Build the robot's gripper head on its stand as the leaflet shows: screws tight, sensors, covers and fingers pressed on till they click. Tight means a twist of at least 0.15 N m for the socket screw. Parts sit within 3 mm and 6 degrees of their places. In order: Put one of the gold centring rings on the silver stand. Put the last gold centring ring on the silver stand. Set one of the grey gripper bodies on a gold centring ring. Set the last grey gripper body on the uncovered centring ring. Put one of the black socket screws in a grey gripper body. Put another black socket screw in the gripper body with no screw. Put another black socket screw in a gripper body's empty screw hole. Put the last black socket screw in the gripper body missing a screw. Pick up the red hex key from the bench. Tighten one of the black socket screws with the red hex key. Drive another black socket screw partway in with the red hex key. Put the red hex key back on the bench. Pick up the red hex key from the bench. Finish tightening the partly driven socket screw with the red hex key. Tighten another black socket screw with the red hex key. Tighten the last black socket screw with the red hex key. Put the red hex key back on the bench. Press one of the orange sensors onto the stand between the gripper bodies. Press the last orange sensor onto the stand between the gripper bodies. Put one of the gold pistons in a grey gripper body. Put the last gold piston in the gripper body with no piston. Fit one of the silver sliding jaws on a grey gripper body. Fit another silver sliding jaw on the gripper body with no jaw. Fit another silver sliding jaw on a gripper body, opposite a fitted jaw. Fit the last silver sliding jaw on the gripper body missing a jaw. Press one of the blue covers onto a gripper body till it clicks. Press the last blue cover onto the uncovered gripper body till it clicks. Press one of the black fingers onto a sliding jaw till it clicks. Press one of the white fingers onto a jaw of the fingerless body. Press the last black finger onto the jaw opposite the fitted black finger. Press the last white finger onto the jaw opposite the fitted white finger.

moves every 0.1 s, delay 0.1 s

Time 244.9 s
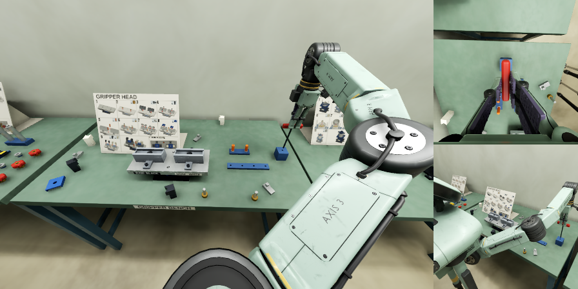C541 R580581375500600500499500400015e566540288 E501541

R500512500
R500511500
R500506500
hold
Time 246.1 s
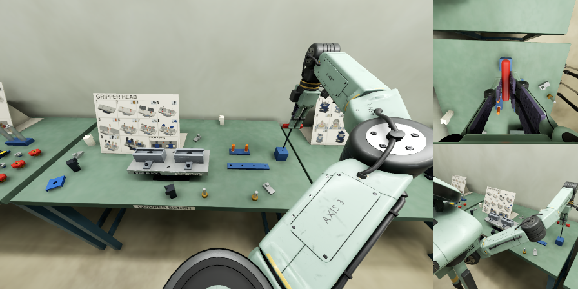C541 R579581375500600500499500400015e566540288 E501541

R500503500
R500508500
R501511500
R500511499
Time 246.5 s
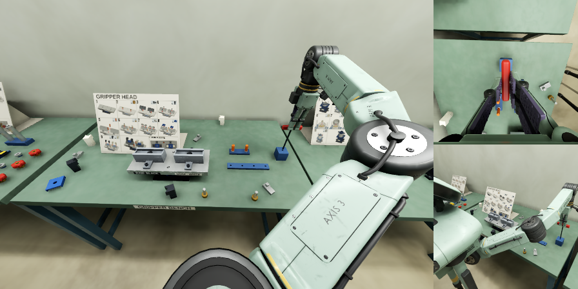C541 R580584375500600500499500400015e567542287 E501541

hold
R500503500
hold
hold
R500508500
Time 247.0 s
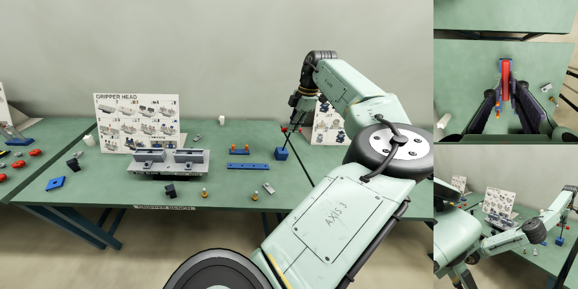C541 R580585375500600500499500400015e568542287 E501541

R500517500
R500522500
R500521500
R500515500
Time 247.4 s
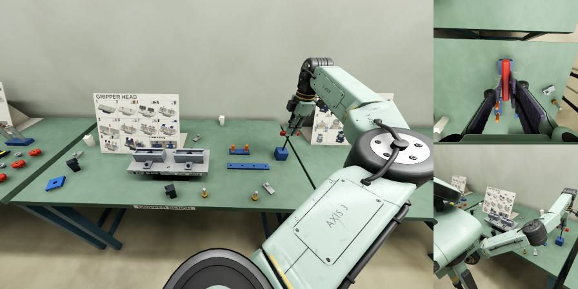C541 R579592375500600500499500400015e570545286 E501541

R500510500
hold
hold
hold
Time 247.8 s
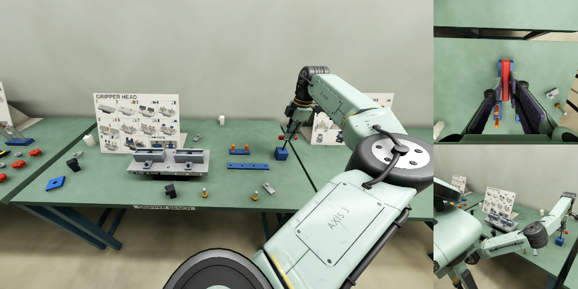C541 R580596375500600500499500400015e571546285 E501541

hold
R500500500500500500515
hold
hold
hold
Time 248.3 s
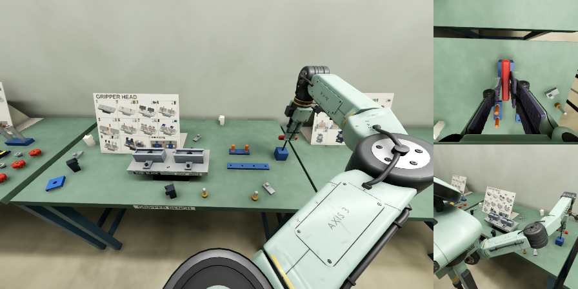C541 R580596375500600500499500400024e571546285 E501541

hold
hold
hold
hold
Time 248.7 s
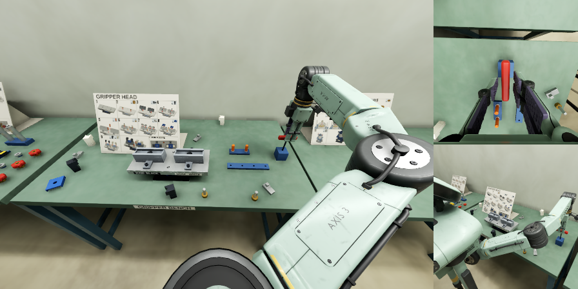C541 R580596375500600500499500400030e571546285 E501541

hold
R500502500
R500504501
R500506501
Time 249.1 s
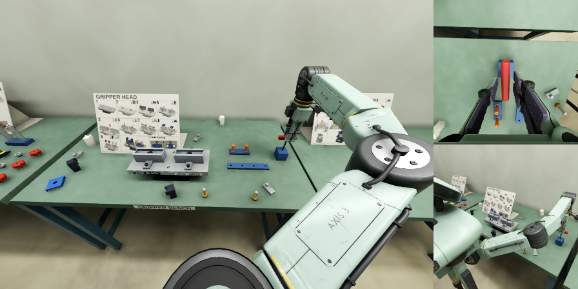C541 R580596375500600500499500400030e571547285 E501541

R500505501
R500503500
hold
hold
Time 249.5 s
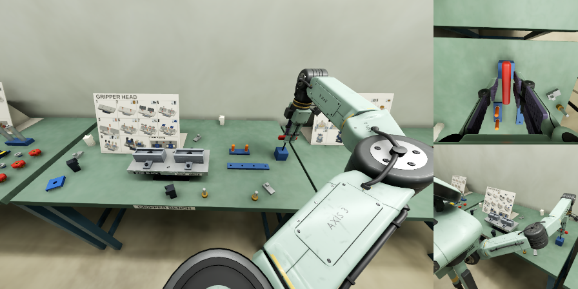C541 R580598375500600500499500400030e571547285 E501541

R500500500500500500470
hold
hold
hold
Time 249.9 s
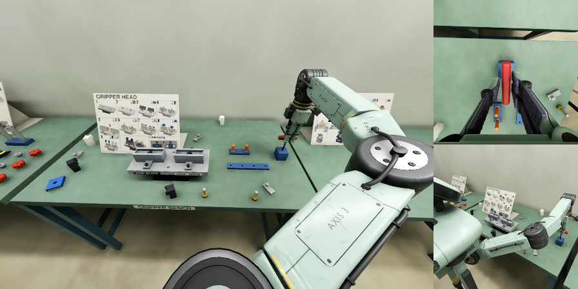C541 R580598375500600500499500400019e571547285 E501541

hold
hold
hold
hold
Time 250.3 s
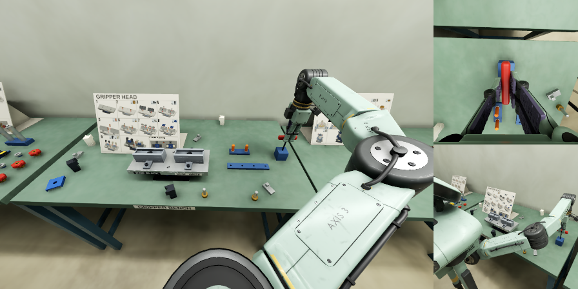C541 R580598375500600500499500400015e571547285 E501541

R500499500
R500495500
R500489500
R500482500
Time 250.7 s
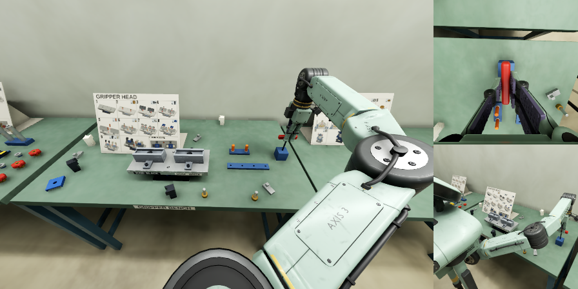C541 R580597375500600500499500400015e571547285 E501541

R500477500
R500476500
R500477500
R499481500
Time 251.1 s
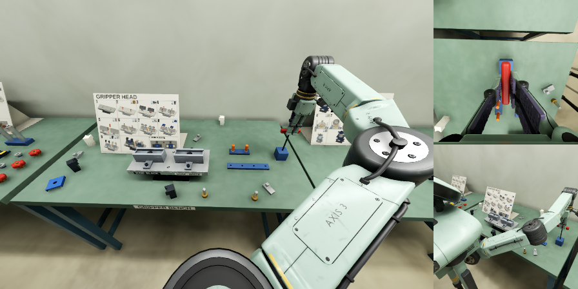C541 R580588375500600500499500400015e569544286 E501541

R499487500
hold
R501498500
hold
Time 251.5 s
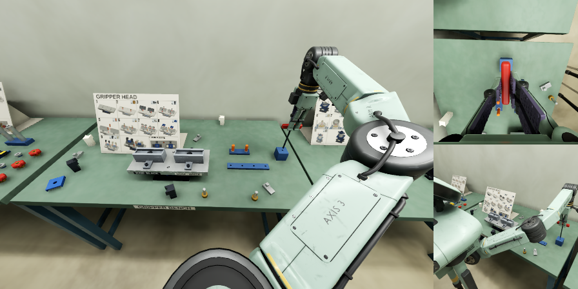C541 R579583375500600500499500400015e567541287 E501541

hold
R500495500
R500492500500496500500
R500493500500478500500
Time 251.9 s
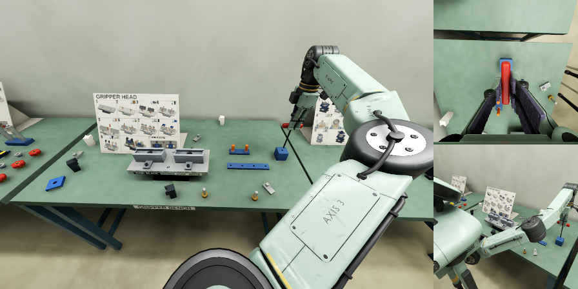C541 R580582375500600500500500400015e567541288 E501541

R500497500500460500500
R500499500500452500500
R500498500500449500500
R500498500500449500500
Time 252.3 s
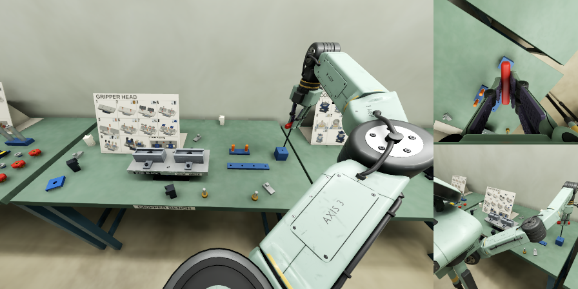C541 R580580375500600500555500416015e567542288 E501541

R499499500500448500500
R500499500500449499500
R500499500500448500500
R500498500500447500500
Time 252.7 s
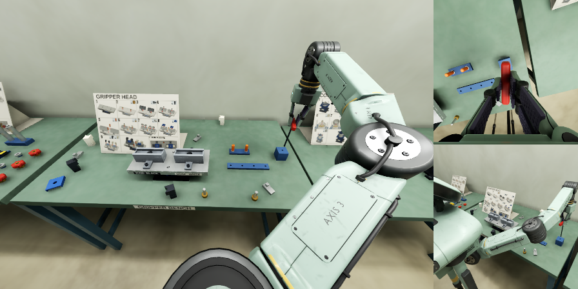C541 R580580375500600500597500477015e567543289 E501541

R500499500500448500500
R500499500500450500500
R501499500500449500500
R500498500500449500500
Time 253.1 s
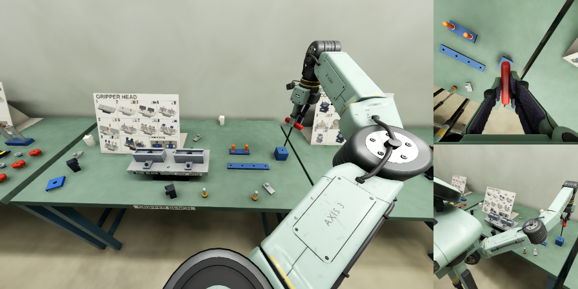C541 R580579375500600500585500552015e568545289 E501541

R500498500500449500500
R500499500500449500500
R500499500500448500500
R500498500500448500500
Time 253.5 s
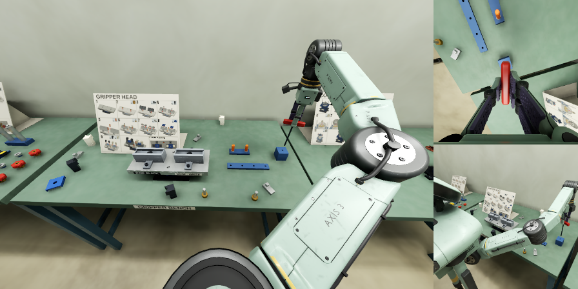C541 R580579375500600500526500597015e568546290 E501541

R499498500500452500500
R494498499500467500500
R487498497500485500500
R476496494500489500500
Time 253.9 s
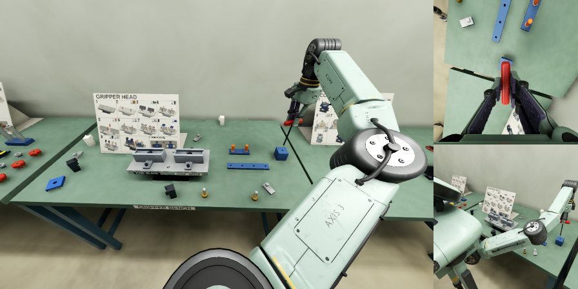C541 R578578375500600500469500595015e568547290 E501541

R465495492500487500500
R456493491499484500500
R450493490499482500500
R449493489500481501500
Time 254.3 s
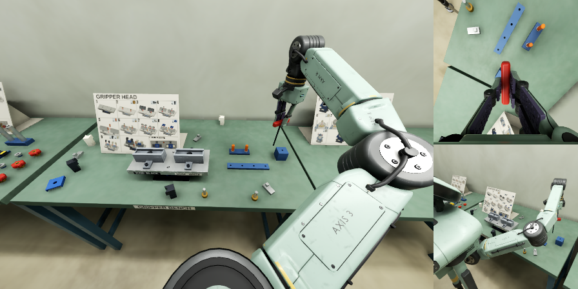C541 R562576371501600500450500586015e570546287 E501541

R449493489500481501500
R450492489499481501500
R448492489499480501500
R450493489499481500500
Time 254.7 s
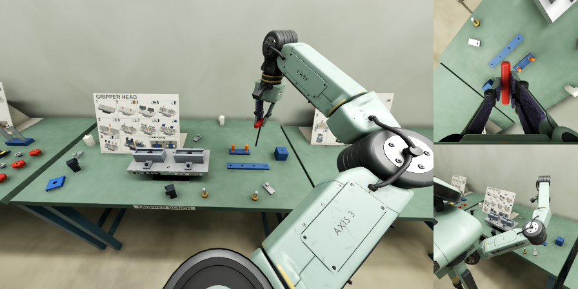C541 R537572366500600500424500566015e568544288 E501541

R449493489500481500500
R447493489500481501500
R449492490499481501500
R450492490499481501500
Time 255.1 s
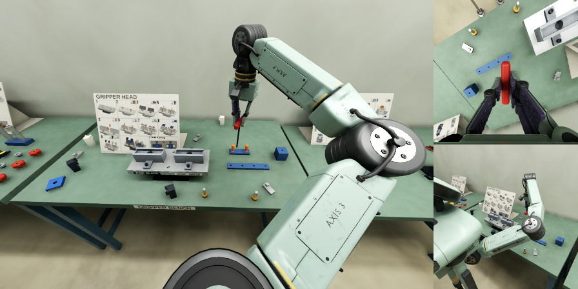C541 R515569361500600500409500541015e563542293 E501541

R449493489500481500500
R448493489500481500500
R449494489500481501500
R449495489500481501500
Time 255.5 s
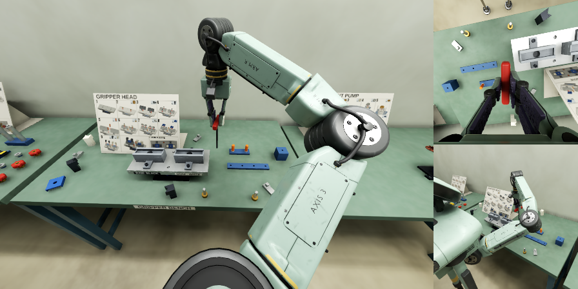C541 R493566357500600500401500514015e555540301 E501541

R449497489500481500500
R449499489500481500500e472495519
R450500489500481501500e471495518
R449500489500480501500
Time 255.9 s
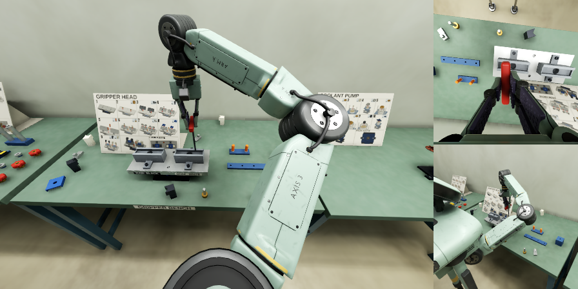C541 R473566352501600500401501489015e546539308 E501541

R450500490500481501500
R450500490500481500500
R449500489500481500500
R449503489500481500500
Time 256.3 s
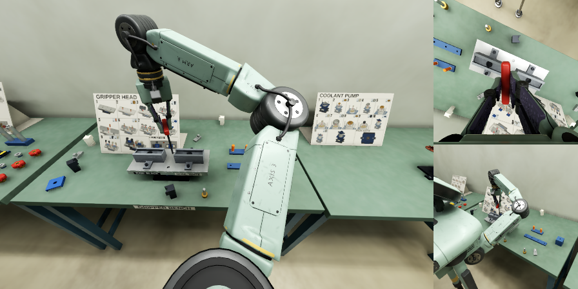C541 R452566348501600500408500461015e531538316 E501541

R452507490500482501500
R458512491500484501500
R466514493500488501500
R477512495500492501500
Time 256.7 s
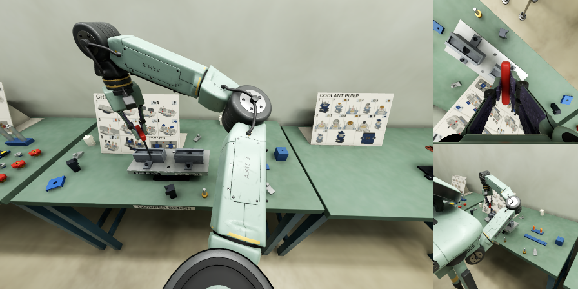C541 R430570344500600500422500437015e512541323 E501541

R487509497500495501500
hold
R499501500
hold
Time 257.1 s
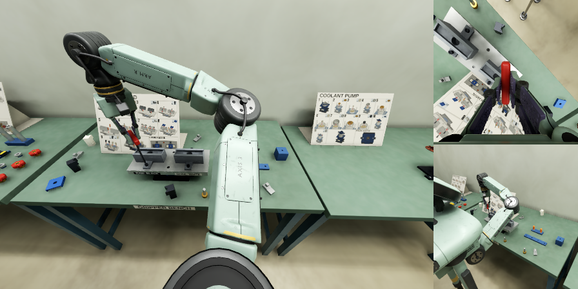C541 R427573343500600500425499434015e510542324 E501541

hold
R501503500
R502506500501499500500
R501508501
R500509500
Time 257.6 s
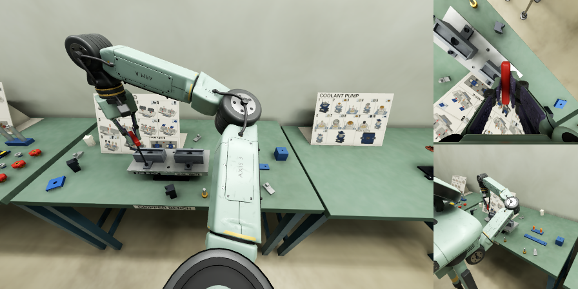C541 R427574343500600501426500433015e511543324 E501541

R500506500
R500503500
hold
hold
R500502501500522499500
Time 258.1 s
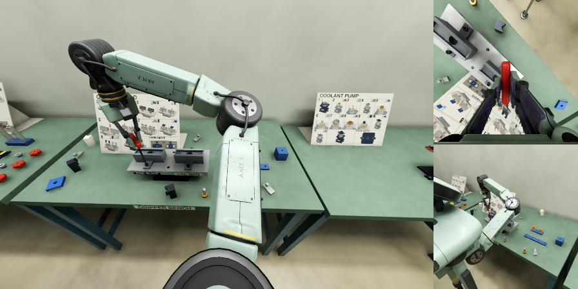C541 R427576343499600500426500433015e511544324 E501541

R500502501500545500500e502485493
R500502500500553500500
R500502500500554500500
R500502500500554500500e502491495
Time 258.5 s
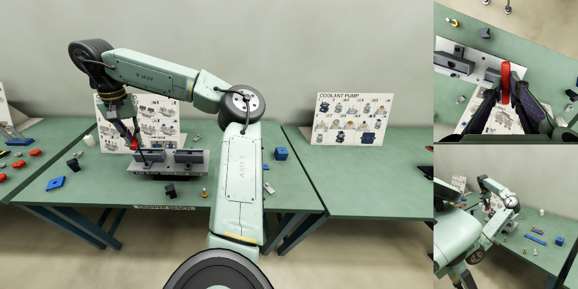C541 R427576343500600500401500489015e512537321 E501541

R501502500500554500500e501496498
R500502500500555500500e500500501
R500501500500553500500e500500501
R500501500500555500500e499502501
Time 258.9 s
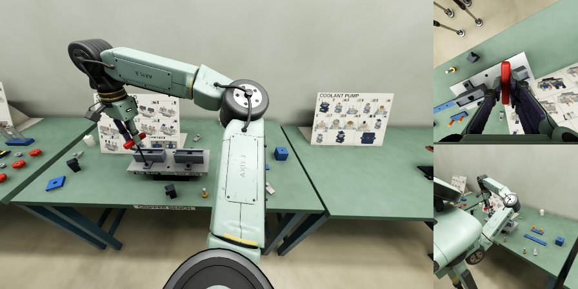C541 R427576343500600500423499564015e512537321 E501541

R500501500500554500500e500500500
R500501500500554500500e499501501
R500501500500554500500e499500500
R500501500500555500500e499497498
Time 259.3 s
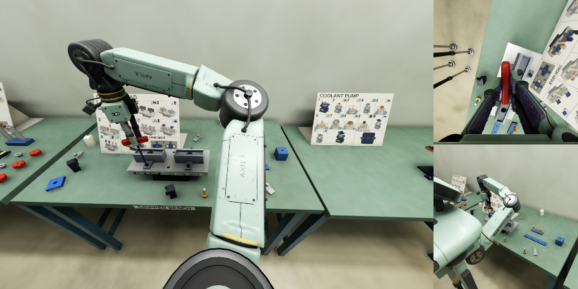C541 R427576343500600501491499600015e513537321 E501541

R500501500499554500500e499499500
R500501500499554500500e499499500
R500501500500554500500e499501501
R500501500500553500500e499500500
